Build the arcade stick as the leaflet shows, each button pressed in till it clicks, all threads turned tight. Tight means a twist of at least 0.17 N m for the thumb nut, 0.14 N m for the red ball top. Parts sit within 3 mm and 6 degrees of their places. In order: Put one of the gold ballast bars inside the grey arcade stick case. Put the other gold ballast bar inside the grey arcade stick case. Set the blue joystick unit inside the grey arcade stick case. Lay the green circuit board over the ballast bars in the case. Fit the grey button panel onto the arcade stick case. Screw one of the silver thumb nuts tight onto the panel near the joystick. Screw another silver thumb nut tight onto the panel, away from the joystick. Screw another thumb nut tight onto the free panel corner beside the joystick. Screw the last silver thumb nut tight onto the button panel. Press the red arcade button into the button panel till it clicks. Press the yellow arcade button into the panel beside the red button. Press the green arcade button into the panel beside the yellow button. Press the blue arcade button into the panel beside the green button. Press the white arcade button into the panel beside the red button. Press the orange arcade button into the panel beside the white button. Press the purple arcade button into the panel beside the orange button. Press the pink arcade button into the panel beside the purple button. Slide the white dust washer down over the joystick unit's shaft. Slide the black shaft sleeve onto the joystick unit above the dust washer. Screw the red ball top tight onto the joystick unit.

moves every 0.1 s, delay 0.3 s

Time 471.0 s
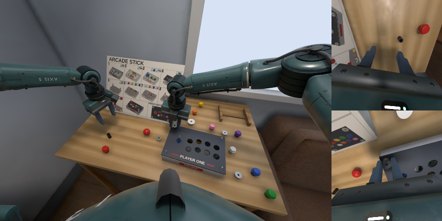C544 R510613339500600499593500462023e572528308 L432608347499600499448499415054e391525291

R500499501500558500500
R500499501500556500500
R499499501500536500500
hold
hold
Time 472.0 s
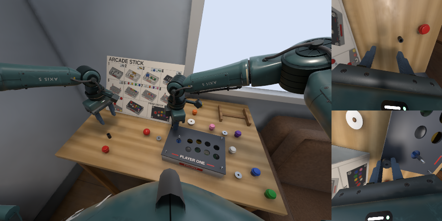C544 R510613339500600500518500402024e570525308 L432608347499600499448499415054e391525291

R501501500500440499500
R501501500500439499500
R500500500500440500500
R500500500500439500500
R500500500500439500500
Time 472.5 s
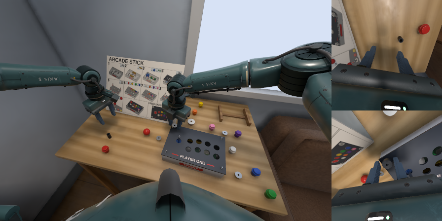C544 R510612339501600500586499449035e571527308 L432608347499600499448499415054e391525291

R500500500500439500500
R500500500500440501500e502503500
R500500500500440500500
R500500500500440500500
R499500500500440500500
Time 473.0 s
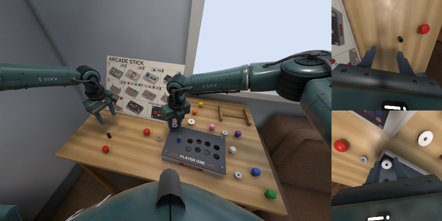C544 R510612339501600500585500552035e573531308 L432608347499600499448499415054e391525291

R500500500500440500500
R500501500500439500500
R500501499500439500500e501502500
R500500500500439500500
R500499500500440500500
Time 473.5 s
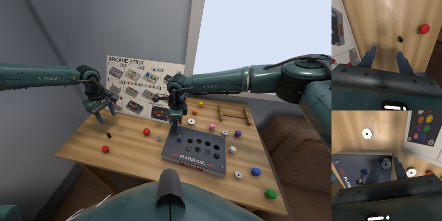C544 R509612339500600500495500600035e574532308 L432607347499600499448499415054e391524291

R500500500500439500500
R500501499500439500500
R500500499500439500500
R500500500500439500500e500500500
R501500500500440500500
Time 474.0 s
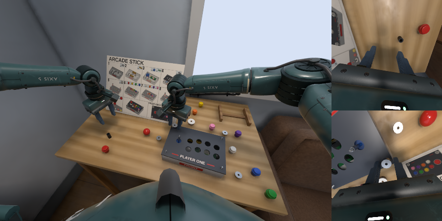C544 R509612339500600500410500543035e575534308 L432607347499600499448499415054e391524291

R501500500500448500484
R500500500500487499500
R499500500500530499500
R500500501500554500500
R500500501500559500500
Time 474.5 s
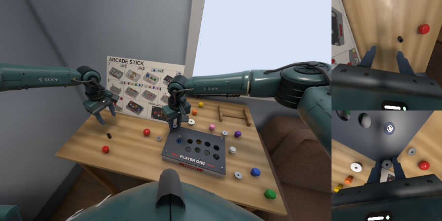C544 R510613339500600500414499449025e575536308 L432608347499600499448499415054e391525292

R500500501500560500493e498494500
R500500501500560500504
R500500501500560500500
R500500501500560500500
R500500501500560500500
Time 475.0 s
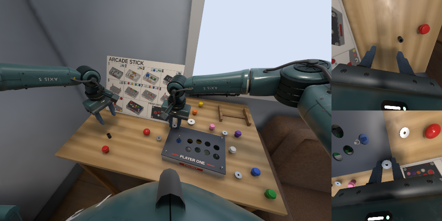C544 R509613339500600499405500530024e574535308 L432608347499600499448499415054e391525292

R500500501500560499500
R500500501500560499500
R500500501500560500500
R500500501500560500500e498494500
R500500501500559500500
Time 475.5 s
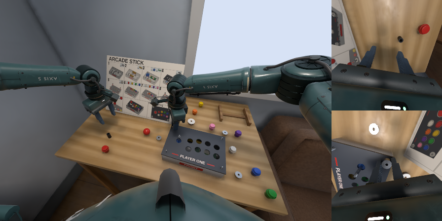C544 R509612339500600499491501600024e574533308 L432607347499600499448499415054e391524291

R500500501500560500500
R501500501500559500500
R501500501500560500500
R501500501500560500500e496491500
R500500501500559500500
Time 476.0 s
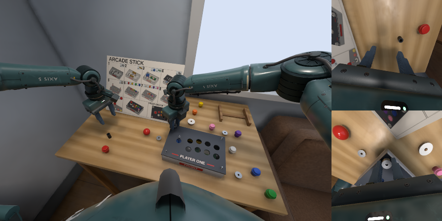C544 R509613339500600499582500557024e573531308 L432607347499600499448499415054e391524291

R500500501500559499500
R500500501500560500500
R500499501500561500500
R500499500500560500500
R500499500500556500500
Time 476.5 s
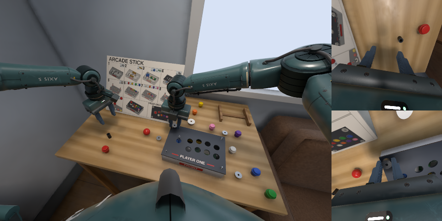C544 R510613339500600499594500466024e572528308 L432607347499600499448499415054e391525291

R500499500500537500500
hold
hold
hold
hold
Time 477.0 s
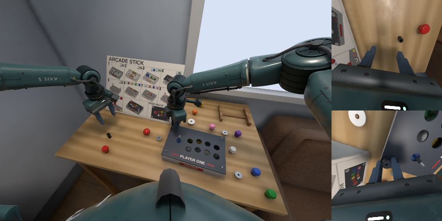C544 R510613339500600499525499403024e571525308 L432607347499600499448499415054e391524291

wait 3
R500498501500477500510
R500498501500453500500
R500499500500442500500
R500501500500441500500
R500501500500440500500
R500501500500440500500e501503500
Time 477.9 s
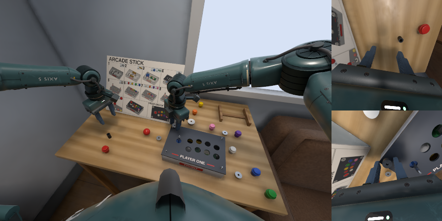C544 R510612339500600499562499422034e571527308 L432607347499600499448499415054e391524291

R500500500501441500500
R500500500500441500500
R500500500500440500500
R500500500500441500500
R500500500500440500500
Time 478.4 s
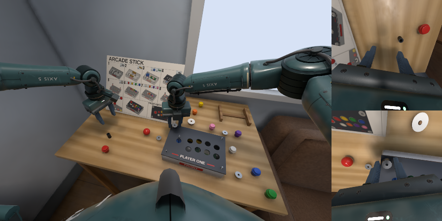C544 R510612339500600500600500506034e572529308 L432607347499600499448499415054e391524291

R500500500500440500500
R500500500500440500500e501502500
R500500500500440500500
R499500500500441500500
R500501500500440500500
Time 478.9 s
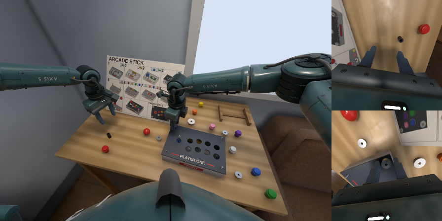C544 R510612339500600500534500594034e574532308 L432607347499600499448499415054e391524291

R500500500500440500500
R500500499500440500500
R500500499500440500500
R500500500500440500500e500500500
R500500500500440500500
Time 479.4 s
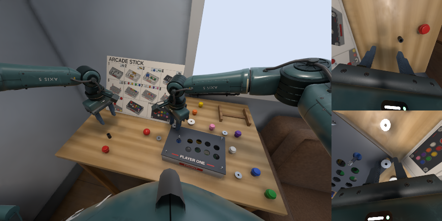C544 R509612339500600500434500576034e574534308 L432608347499600499448499415054e391525291

R500500500500441500500
R501500499499440500500
R501500500500449500484
R500500501500487500500
R500500500500531500500
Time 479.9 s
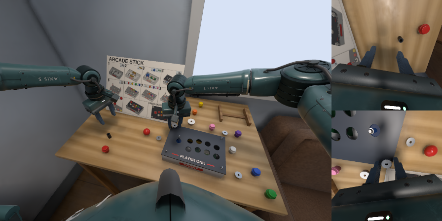C544 R509612339500600500402500479034e575535308 L432607347499600499448499415054e391524291

R500500500500555500500e499495500
R500500500500560499500
R500500501500560499493
R500500501500561500504
R500500501500561500500
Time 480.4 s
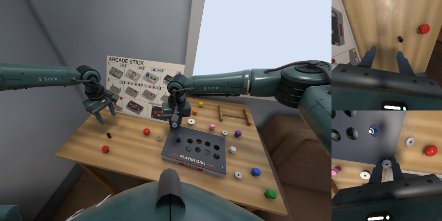C544 R509612339500600500400500500024e575535308 L432607347499600499448499415054e391524291

R500500501500561500500e499496500
R500500501500561500500
R500500501500557500500
R500500501500545500500
R500500501500531500500
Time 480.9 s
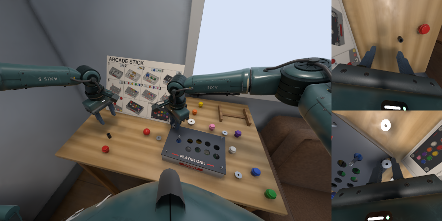C544 R509613339500600499453500588024e574534308 L432608347499600499448499415054e391525291

R500500501500522500500
R500500501500520500500e498495500
R500500501500520500500
R500500501500522500500
R500500502500535500500
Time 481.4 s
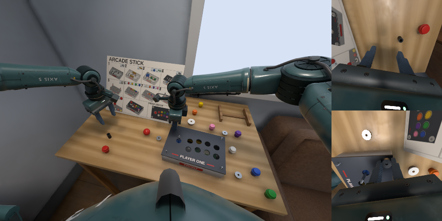C544 R510613339500600500516500599024e574533308 L432608347499600499448499415054e391525292

R500500502500550500500
R500500502500559500500
R500500502500560500500
R500500502500561499500
R500500501501559499500e496493500
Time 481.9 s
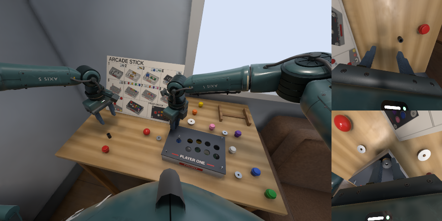C544 R510612339500600499564500577024e573532308 L432607347499600499448499415054e391524292

R500500501501545500500
R500500501501530500500
R500500501500522500500
R500500501500520500500
R500500501500520500500
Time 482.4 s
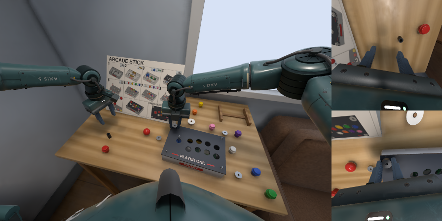C544 R510612339500600500599500484024e572529308 L432607347499600499448499415054e391524291

R500500501500522500500
R500500501500536500500
R500500501500551500500e496493500
R500500501500559500500
R500500501500556499500
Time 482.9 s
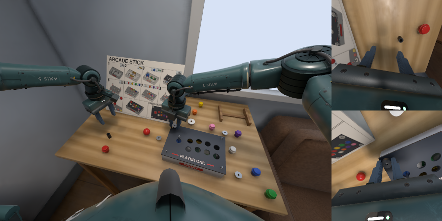C544 R510612339500600499588499452024e572529308 L432607347499600499448499415054e391524291

R500500501500537499500
R500500501500515500500
hold
hold
R500500501500476500510
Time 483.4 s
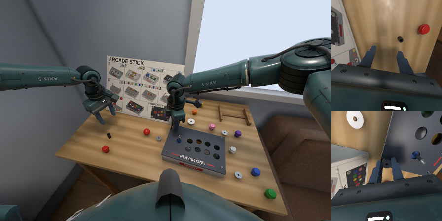C544 R510613339501600499521499402024e570526308 L432608347499600499448499415054e391525291

R500500501500452500500
R501500501500440500500
R500500500500439500500
R500500500500440500500e502503500
R499500500500439500500
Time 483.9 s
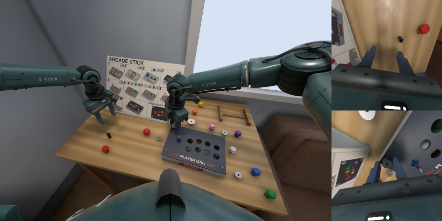C544 R510613339501600499557499418034e571527308 L432608347499600499448499415054e391524291

R500500500500439500500
R500500500500440500500
R500500500500440500500
R500500500500439500500
R500501500500440500500
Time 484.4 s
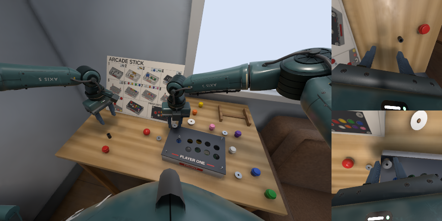C544 R510613339501600500599499512034e572530308 L432608347499600499448499415054e391525291

R500500500500440500500
R500500500499440500500e500502500
R500500500499439500500
R499500500500439500500
R500500499500440501500
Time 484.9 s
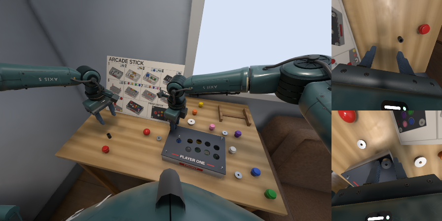C544 R510613339501600500537500593034e574533308 L432608347499600499448499415054e391525291

R500500499500440500500
R500500500500439500500
R499500500500439500500e500501500
R500500500500439500500
R501500500500440500500
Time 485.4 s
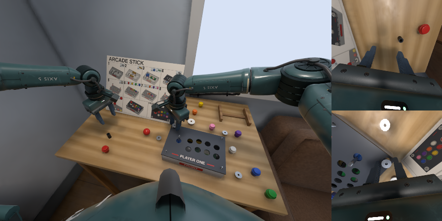C544 R510612339500600500445500583034e574534308 L432607347499600499448499415054e391524291

R501501500500439500500
R500500500500440500500
R500500500500448500484
R500500500500487500500
R500501500500531500500e499496500
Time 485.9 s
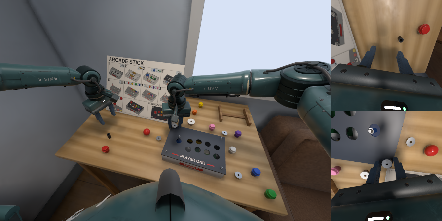C544 R510613339500600500402500480034e575536308 L432608347499600499448499415054e391525291

R500500500500556500500
R500500500500560500500
R500500500500560500500
R500500500500561500500
R500500500500560500500e496495501
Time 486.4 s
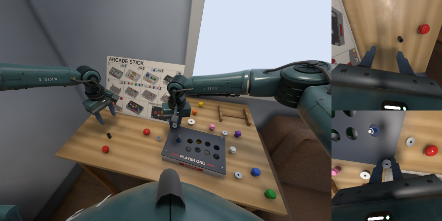C544 R509613339500600500400500490023e575536308 L432608347499600499448499415054e391525291

R499500501500560500500
R499500501500560500500
R499500501500561500500
R499500501500560500500
R499500501500560500500
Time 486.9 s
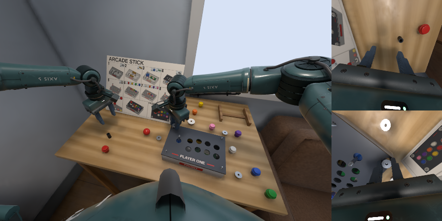C544 R510612339500600500444500583023e574533308 L432607347499600499448499415054e391524291

R499500501500560500500e498496500
R500500502500561500500
R500500502500561500500
R500500502500561500500e497494500
R500500502501561500500
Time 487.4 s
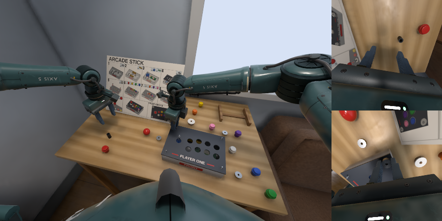C544 R510613339501600500555500584023e573532308 L432607347499600499448499415054e391524291

R500500502501561500500
R500500502501561500500
R500500502501561500500
R500500502500561500500
R501500501500560500500e496492500
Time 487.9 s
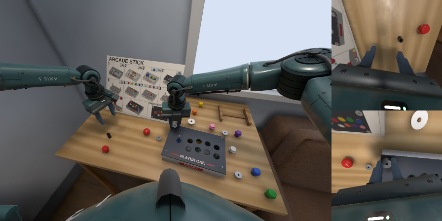C544 R510613339500600499600500491023e572530308 L432607347499600499448499415054e391524291

R501500501500560500500
R501500501500557499500
R501500501500537499500
hold
R501500501500503500500
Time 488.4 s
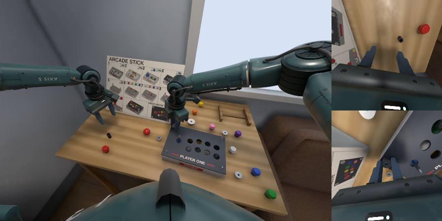C544 R510613339500600499540499408023e571527308 L432608347499600499448499415054e391524291

hold
hold
R501500501500476500512
R501500501500452500500
R501500501500440500500
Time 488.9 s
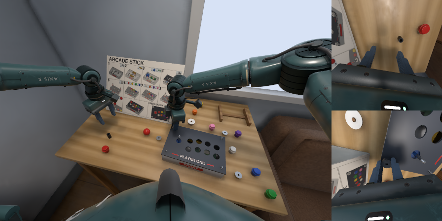C544 R510613339500600499518499402023e571526308 L432608347499600499448499415054e391525291

R500500500501440500500
R500500500501440500500
R499500500500439500500
R499500500500439500500e501503500
R500500500500439500500
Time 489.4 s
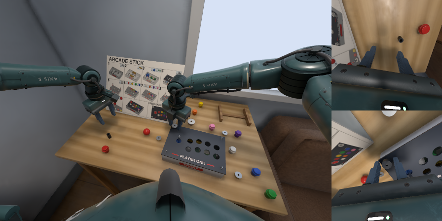C544 R510613339500600499580499440035e572529308 L432608347499600499448499415054e391524291

R500500500500440500500
R500500500500440500500
R500500500500439500500
R500500500500439500500
R500501500500439500500e500501500
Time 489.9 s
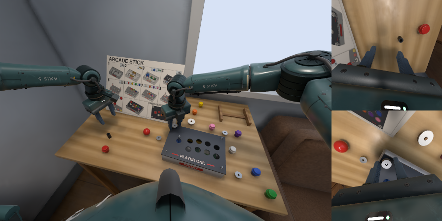C544 R510613339500600500586500552035e573531308 L432607347499600499448499415054e391524291

R499500500500440500500
R499499500500440500500
R500500499500440500500
R500500500500439500500
R500501500500439500500
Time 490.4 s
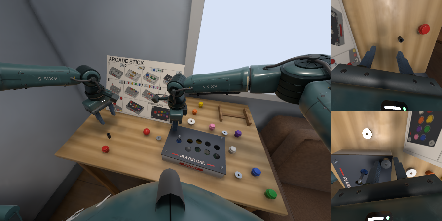C544 R509612339500600500495500600035e574532308 L432607347499600499448499415054e391524291

R500501500500439500500
R500500500500440500500
R500500500500440500500e500500500
R501500500500439500500
R501500500500440500500
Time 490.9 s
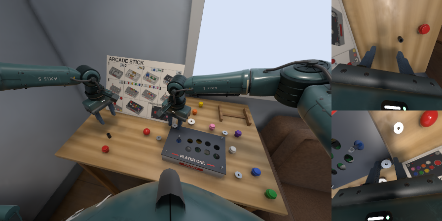C544 R509613339500600500414500552035e575535308 L432607347499600499448499415054e391524291

R501500499500447500484
R500500500500487500500
R499500500500531500500
R500500501500555499500
R500500501500560500500e496495501
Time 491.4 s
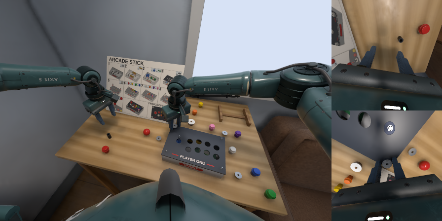C544 R509613339500600500414499449025e575537308 L432608347499600499448499415054e391525291

R500500501500560500493
R500500501500559500504
R500500501500560500500
R500500501500559500500
R500500501500560500500
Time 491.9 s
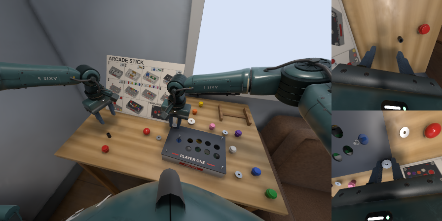C544 R509612339500600499409500541024e575534308 L432607347499600499448499415054e391524291

R500500501500560500500
R500500501500560499500e498494500
R500500501500559499500
R500500501500559500500
R500500501500560500500
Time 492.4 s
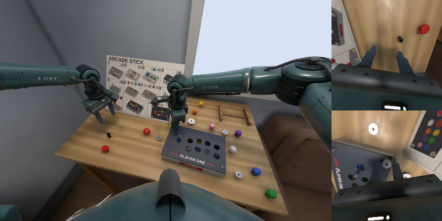C544 R509612339500600500481500598024e574534308 L432607347499600499448499415054e391524291

R500500501500559500500e497493500
R500500501500560500500
R500500501501560500500
R500500501500560500500
R500500501500560500500
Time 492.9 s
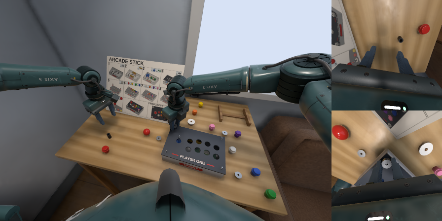C544 R509613339500600499583500556024e573532308 L432608347499600499448499415054e391525292

R500500501500560499500
R500500501500559499500
R500500501500560500500
R500499501501559500500e495491500
R500499500501556500500
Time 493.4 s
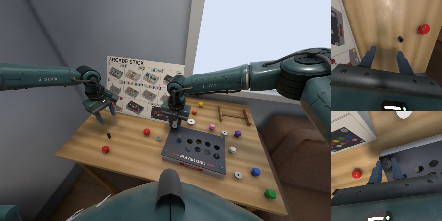C544 R510613339500600499589499455024e572530308 L432608347499600499448499415054e391525291

R500499500500536500500
R500499500500515500500
hold
hold
R500499501500477500510
